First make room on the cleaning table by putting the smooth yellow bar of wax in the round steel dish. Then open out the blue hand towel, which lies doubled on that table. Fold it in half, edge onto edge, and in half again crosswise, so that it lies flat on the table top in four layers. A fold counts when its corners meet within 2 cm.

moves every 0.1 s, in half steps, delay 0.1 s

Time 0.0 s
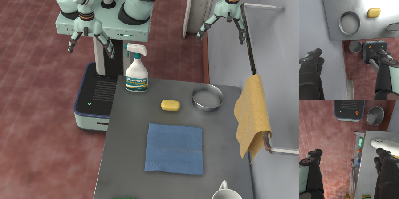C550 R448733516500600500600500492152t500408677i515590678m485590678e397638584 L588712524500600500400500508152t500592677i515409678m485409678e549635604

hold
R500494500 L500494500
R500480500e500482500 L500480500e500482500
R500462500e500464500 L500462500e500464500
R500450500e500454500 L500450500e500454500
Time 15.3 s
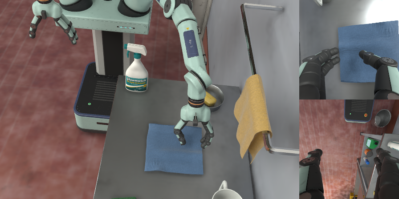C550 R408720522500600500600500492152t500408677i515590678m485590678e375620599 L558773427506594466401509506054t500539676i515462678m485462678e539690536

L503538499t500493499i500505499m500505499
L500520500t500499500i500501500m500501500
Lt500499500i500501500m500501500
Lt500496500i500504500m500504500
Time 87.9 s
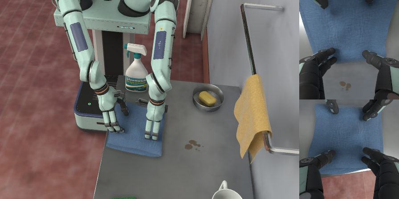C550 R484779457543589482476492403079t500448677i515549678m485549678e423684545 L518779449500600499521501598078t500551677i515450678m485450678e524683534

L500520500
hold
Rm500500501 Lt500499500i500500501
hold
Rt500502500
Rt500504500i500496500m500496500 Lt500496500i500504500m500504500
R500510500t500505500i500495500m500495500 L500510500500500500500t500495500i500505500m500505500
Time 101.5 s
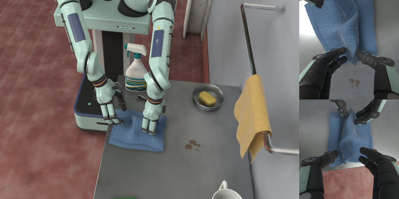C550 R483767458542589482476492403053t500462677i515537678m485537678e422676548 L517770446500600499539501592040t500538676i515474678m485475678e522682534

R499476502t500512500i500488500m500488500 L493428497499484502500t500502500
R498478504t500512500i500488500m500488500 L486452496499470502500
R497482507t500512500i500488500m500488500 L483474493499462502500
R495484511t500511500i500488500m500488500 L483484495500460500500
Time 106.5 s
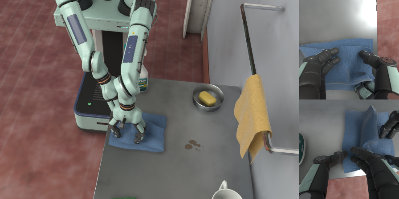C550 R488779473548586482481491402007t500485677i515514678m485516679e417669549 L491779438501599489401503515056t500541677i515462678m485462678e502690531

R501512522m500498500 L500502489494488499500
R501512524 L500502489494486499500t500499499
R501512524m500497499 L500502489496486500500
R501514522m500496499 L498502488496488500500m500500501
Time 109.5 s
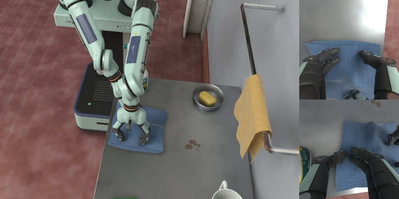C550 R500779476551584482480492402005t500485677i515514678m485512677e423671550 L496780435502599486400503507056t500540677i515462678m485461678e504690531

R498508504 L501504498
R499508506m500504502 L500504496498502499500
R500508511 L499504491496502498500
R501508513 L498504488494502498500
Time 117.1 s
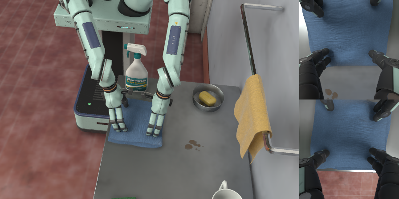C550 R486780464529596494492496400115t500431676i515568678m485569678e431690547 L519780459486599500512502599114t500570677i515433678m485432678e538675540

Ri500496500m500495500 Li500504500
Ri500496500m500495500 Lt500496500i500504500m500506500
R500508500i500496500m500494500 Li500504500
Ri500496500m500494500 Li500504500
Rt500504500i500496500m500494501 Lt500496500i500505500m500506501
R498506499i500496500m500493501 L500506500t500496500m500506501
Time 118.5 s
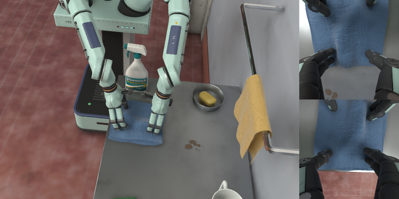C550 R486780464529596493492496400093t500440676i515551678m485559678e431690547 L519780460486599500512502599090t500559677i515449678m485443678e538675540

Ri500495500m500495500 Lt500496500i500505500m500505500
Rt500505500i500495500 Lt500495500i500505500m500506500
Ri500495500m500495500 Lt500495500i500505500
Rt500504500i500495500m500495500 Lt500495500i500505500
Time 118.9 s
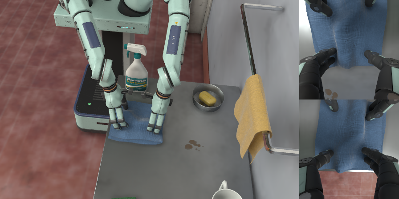C550 R486780464529596494492496400085t500443677i515544678m485557678e431690547 L519780460486599500512502599081t500555676i515455678m485447678e538675540

Rt500505500i500495500m500494500 Lt500495501i500505500m500506501
Rt500505500i500495500 Lt500495501i500505500
Rt500505500i500495500m500494501 Lt500495500i500505500
Rt500505500i500495500m500494501 Lt500495500i500505500m500505500
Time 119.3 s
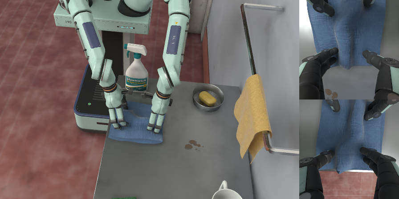C550 R486780464529596494492496400078t500447677i515539678m485555678e431690547 L519780460486599500512502599073t500551677i515461678m485450678e538675540

Rt500505500i500494500 Lt500495500i500505500m500505500
Rt500505500i500494500m500495500 Lt500495500i500505500
Rt500505500i500494500m500495500 Lt500495500i500506500m500505500
Rt500505500i500494500 Lt500495500i500506500m500505500
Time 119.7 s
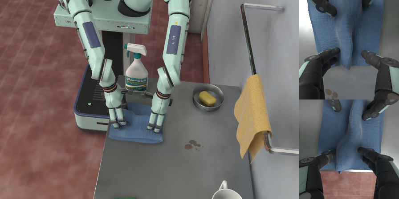C550 R486780464529596493492495400069t500451676i515532678m485552678e431690547 L519780460486599500512502599065t500547677i515466678m485452678e538675540

Rt500505500i500494500m500495500 Lt500495500i500506500m500505500
Rt500505500i500494500m500495500 Lt500495500i500506500m500505500
Rt500505500i500494500m500495500 Lt500495500i500506500m500505500
Rt500505500i500494499m500495500 Lt500495500i500506500
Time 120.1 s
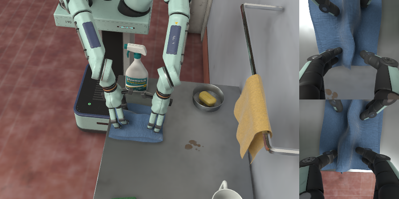C550 R486780464529596493492495400061t500455676i515526678m485550678e431690547 L519780460486599500512502599055t500542677i515473679m485456678e538675540

Rt500505500i500494499m500495500 Lt500495500i500506500m500505501
Rt500505500i500494500m500495501 L501506498t500494500i500506500
Rt500505500m500495501 Li500506499m500505500
Rt500505500i500495500 Lt500494500i500507500m500505500
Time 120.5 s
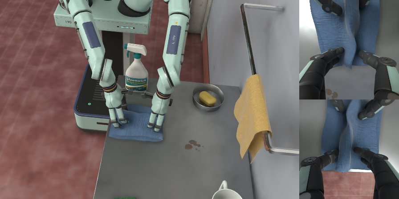C550 R486780464529596493492495400052t500460677i515520678m485547678e431690547 L519780459486599500512502599046t500538677i515478679m485460678e538675540

R499508502t500505500i500494500m500495500 Lt500494500i500507500m500505500
Rt500505500i500494500m500495500 Li500507499m500505500
Rt500505500i500494500m500495500 Lt500499499i500508499m500505500
Rt500505500i500494499m500495500 Li500508499m500505500
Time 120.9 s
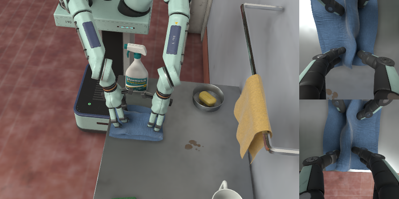C550 R486779464529596493492495400043t500464677i515514679m485545678e431690547 L519780459486599500512502599041t500536677i515483679m485463678e538675540

Rt500505500i500494499m500495500 L502506501i500508499m500505500
Rt500505500i500494500m500495500 Lt500499500i500508499m500505500
Rt500505500i500495500m500495500 Lt500499500i500508499m500505500
R497508501t500505500i500494500m500495500 L500506500i500508499m500505500
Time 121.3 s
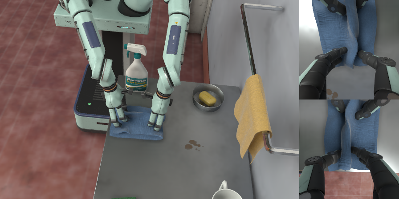C550 R486779464529596493492495400036t500468677i515510679m485542678e431690547 L519780459486599500512502599037t500538677i515488680m485468678e538675540

Rt500506500i500493499m500495500 Lt500499500i500509499m500505500
Rt500506499 Li500503498m500505500
Rt500501499m500495500 L502508501m500505500
Ri500497499m500495500 Lm500505500
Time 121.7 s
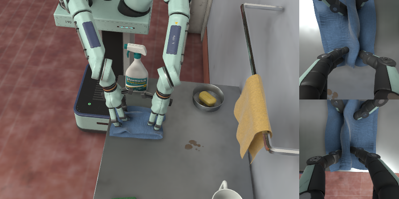C550 R486779464529595493492495400031t500470677i515507679m485541678e431690547 L519780459486599500512502599035t500539677i515491679m485472678e538675540

Lm500505500
Rm500495500 L502506501m500505500
Rt500501500 Lm500505500
Rm500495500 Lm500505500
Rm500495500 Li500501500m500506500
Rt500501500
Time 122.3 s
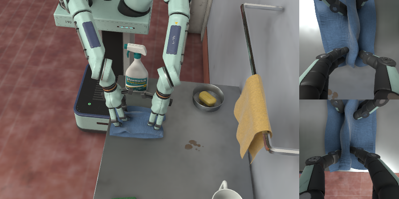C550 R486779464529595493492495400031t500469677i515506679m485538678e431690547 L519780459486599500512502599032t500539677i515491678m485477678e538675540

R499510502m500495500 Lm500506500
Rm500495500 L502508501m500506500
Rm500495500 Lm500506500
Rm500495500 Lm500507499
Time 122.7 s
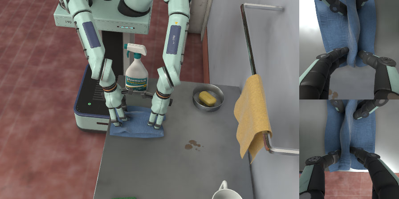C550 R486779464529595493492495400030t500468677i515506679m485537678e431690547 L519780459486599499512502599030t500539677i515491678m485480679e538675540

Rm500495500 Lt500495499i500504499m500504499
Rt500503499i500497498m500498499 Lt500490498i500507497m500506497
Rt500507498i500493497m500495499 Lt500487497i500509496m500508497
Rt500511497i500491496m500492498 Lt500488497i500508497m500508497
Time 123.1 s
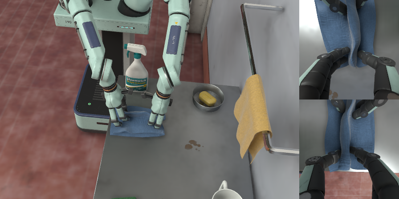C550 R486779464529595493492495400029t500469677i515505678m485536678e431690547 L519780459486599500512502599020t500533676i515496677m485485677e538675540

Rt500512496i500491496m500491498 Lm500507498
Rt500511497m500492499 Lt500493498i500506498
R497508501 Lt500493499m500505499
Ri500492497 Li500506498
Ri500491497m500496500
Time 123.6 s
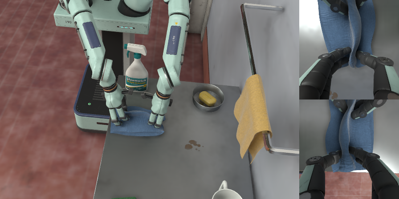C550 R486779464529595493492495400022t500472676i515503678m485530677e431690547 L519780460486599500512502599012t500529675i515498677m485489676e538675540

Lt500493498i500507498m500505499
Rt500510497m500496499
R497506501 Lt500492498
Rm500496499 Li500507497m500505499
L502502501
hold
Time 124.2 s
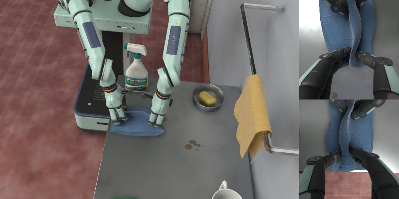C550 R486779464529595493492496400021t500472676i515503678m485529676e431690547 L519780459486599500512502599011t500529675i515499677m485491676e538675540

L503504499t500492498
hold
hold
Ri500504500m500496501 Lm500504499
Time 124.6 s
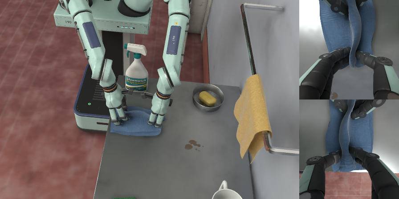C550 R486779464529595494492496400021t500472676i515503678m485529676e431690547 L519780459486599500512502599010t500528676i515498677m485492676e538675540

Rm500493498
Ri500504500m500492498
Ri500504500m500492498 Lt500491498
Ri500504500 L502504501
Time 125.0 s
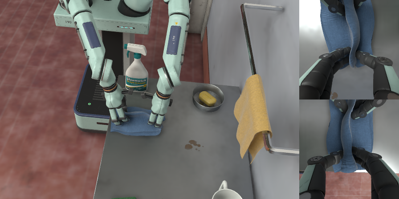C550 R486780464529595494492496400019t500477675i515510679m485526676e431690547 L519780459486599500512502599010t500528676i515498677m485492676e538675540

R496506500i500504500m500493499
Ri500504500m500493499
Ri500504499 Lm500504498
Ri500504499m500493498
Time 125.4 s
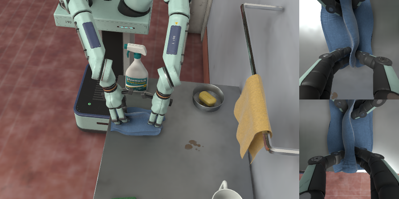C550 R486780464529595494492496400018t500479674i515516679m485523676e431690547 L519780460486599500512502599010t500528676i515498677m485492676e538675540

Ri500504499m500493498
Ri500504500m500493498
hold
Rm500493498
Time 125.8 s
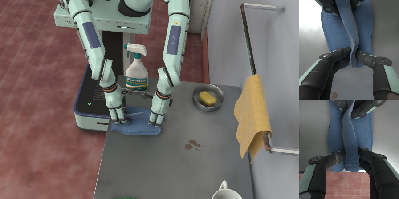C550 R486780464529595494492496400018t500480674i515520678m485519675e431690547 L519780460486599500512502599010t500528676i515498677m485493676e538675540

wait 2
Rm500494499
Rt500494503i500497500m500507504
Ri500495500
Ri500495500m500507503
Ri500494500
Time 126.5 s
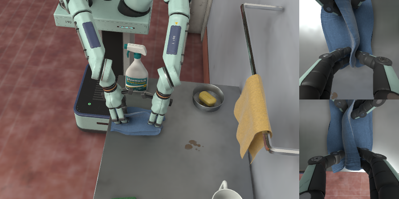C550 R486779464529595494492496400021t500476676i515517678m485521677e431690547 L519780460486599500512502599009t500528676i515498677m485493676e538675540

Ri500494500
Ri500494500 Lm500504499
Ri500494499
Ri500493499
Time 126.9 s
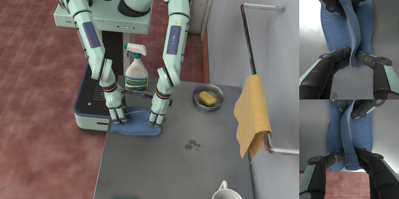C550 R486779464529596494492496400019t500475676i515512679m485521677e431690547 L519780460486599500512502599009t500528676i515498677m485493676e538675540

hold
Ri500494499
Ri500494499
Rt500503499i500496498m500500501
Rt500507498i500494497m500497500
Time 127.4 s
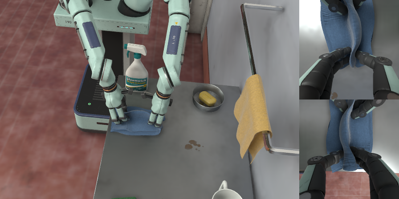C550 R486779464529596494492496400018t500474676i515508679m485521677e431690547 L519780460486599500512502599009t500528676i515498677m485493676e538675540

Rt500511497i500491496m500494499
hold
Rt500510497i500491496
Rm500495499
hold
R497506501
R497504501i500490496 L501502498
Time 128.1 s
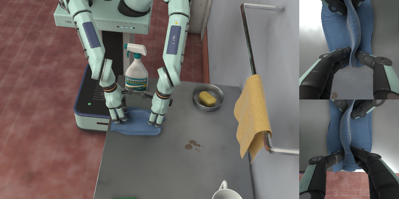C550 R486779464529596494492496400013t500477676i515507678m485518677e431690547 L519780460486599500512502599009t500528676i515498677m485493676e538675540

R497502501 L501500498
L502498501
R499496502 L502494501
R499490502t500510497 L500488500
R497478501 L501476498
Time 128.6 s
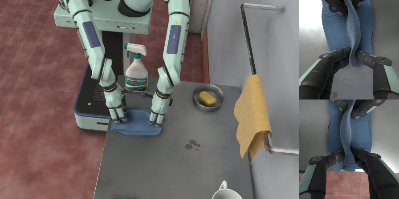C550 R486778464529596494492496400012t500478676i515507678m485516676e431689547 L519779460486599500512502599009t500527676i515498677m485493676e538674541

R497464503m500497499 L500464500
R497450503 L500450500
R498442504 L500442500
R498442504 L500442500
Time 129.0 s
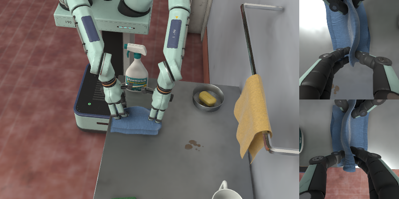C550 R485769464529596494492496400011t500478676i515507678m485516676e431683548 L519769459486599500512502599009t500527676i515498677m485493676e537669542

R497444503 L500446500
R497456503 L500456500
R497468501 L500468500t500491498
R499484502 L500482500
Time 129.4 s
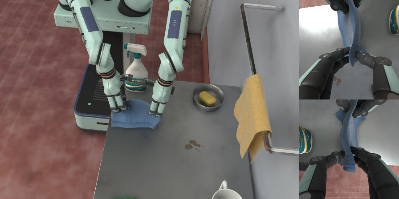C550 R485760465529596494492496400011t500478676i515507678m485516676e430678550 L519760460486599500512502599009t500527676i515498677m485493676e536665544

hold
Ri500489496 Lm500505498
Lt500491497
hold
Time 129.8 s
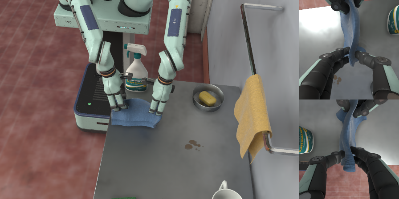C550 R485759465529596494492496400011t500478676i515507679m485516676e430678550 L519759459486599500512502599008t500526676i515498678m485493676e536664544

Rt500510497
Rm500497499
hold
Rm500496499
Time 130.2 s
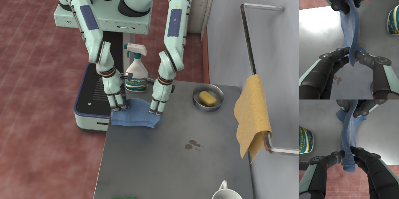C550 R485759465529596494492496400011t500478676i515507679m485516676e430678550 L519759459486599500512502599008t500526676i515498678m485493676e536665544

hold
hold
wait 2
R499500482489500500500 L501500483489500500500
R500500461478500501500 L501502463476500501500
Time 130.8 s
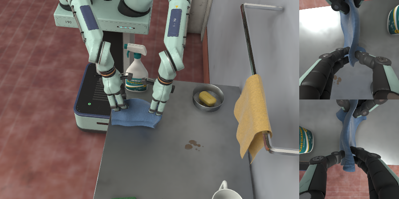C550 R485759465529596493492495400011t500478676i515507679m485516676e430678550 L519759459486599499512502599008t500526676i515498678m485493676e536664545

R499500447468500504500t500510496i500488495 L502502451468500504500
R501502442463500504500 L502502444463500504500
R500504439462500503500 L502502440462500503500
R498504438462500503500 L500502439462500503500
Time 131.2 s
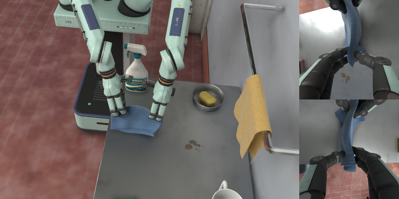C550 R485760453527592472492474404010t500479676i515508679m485516677e431675551 L519760448484596477512524596008t500526676i515497678m485493677e540663547

R498504438462500503500 L500504439462500503500i500509496
R500504439462500503500 L500504439461500505500
R501504437462500503500 L502504440461500505500
R499506436459500504500 L500506439460500502500
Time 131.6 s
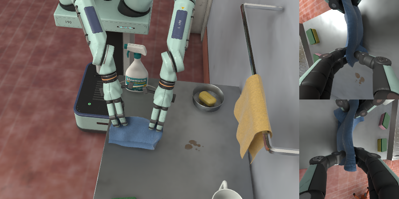C550 R485760440525583450493450414010t500480675i515508680m485516677e434676552 L519760435482587454511549587008t500525675i515496678m485493677e544665547

R498514438459500504500 L502512440460500502500t500493498
R499522441462500503500 L500522444462500503500
R503536453469500502500 L504534454468500504500
R503546467475500502500 L505548467475500502500
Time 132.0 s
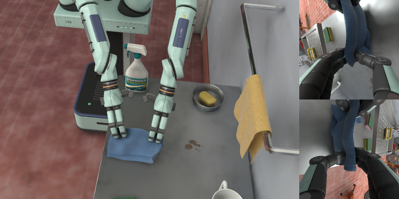C550 R485763427523567430495429430009t500481675i515508680m485516677e439684552 L519763422480571433509569571008t500525675i515496679m485493677e547672545

R503550488481500503500t500508498 L505550489481500503500
R504548506487500501500 L505548509487500501500
R504536526 L506536527
R501526538 L504524537496500500500
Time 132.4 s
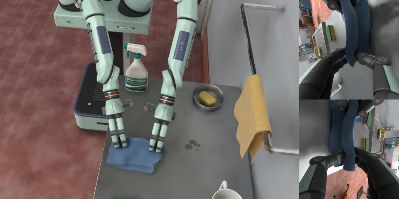C550 R486773425522560423495422438009t500481675i515509680m485516677e445690553 L520773421479563425509577563008t500525675i515496679m485493677e548677544

R501514544 L503514543
R503512545m500495498 L505512544
R504506541 L504510541
R504506537 L504506537
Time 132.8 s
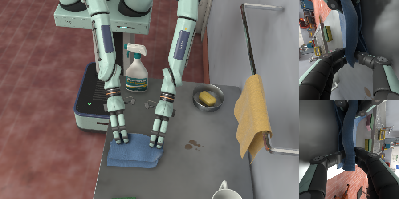C550 R486776434522559422495421439010t500481675i515509680m485516677e450684558 L521776429479562424508578562008t500525675i515496679m485493677e549672546

R501504524 L503504523
hold
Rt500509497
L500504500
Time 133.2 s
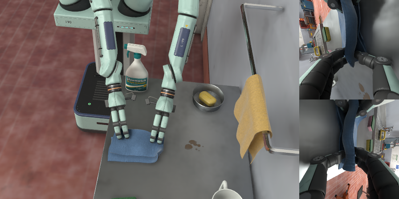C550 R487776438522559422495421439010t500480676i515509680m485516677e452682560 L521776433479562424508578562007t500524675i515496679m485493677e549670547

hold
hold
hold
R499476497493500501500 L499478497494502499500
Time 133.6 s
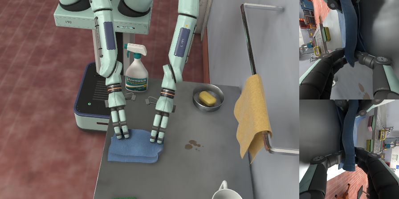C550 R487777438522559422495421439010t500481676i515509680m485516677e452682560 L521776433479562424508578562007t500524675i515496679m485493677e549670547

R499452491484500502500 L498454490487502501500
R500444474477500503500 L497444472480500500500
R495454450474500504500 L495454452478500501500e493510491
R492476427474500504500 L491476429475500502500e494540478
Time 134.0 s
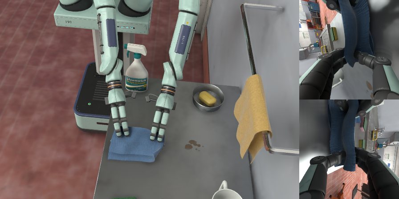C550 R487767432521548415497413450009t500481675i515509680m485516677e456683563 L521767428478552418508585552007t500524675i515496679m485493677e549669548

R491494415475500502500 L492494418475500502500e496566468
R492504416476500501500 L493504419477500503500e496578468
R494502428478498501500 L494502428480500502500e493574471
R497502457 L497502457487500501500e494548482
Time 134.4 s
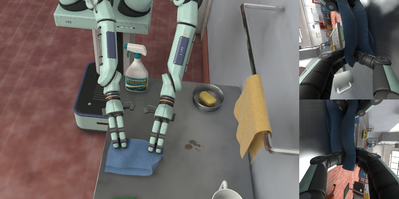C550 R485766415521535409498407464009t500482675i515509680m485516677e454703557 L519766412477539411506592539007t500524675i515496679m485493677e548683541

hold
R500498500
hold
hold
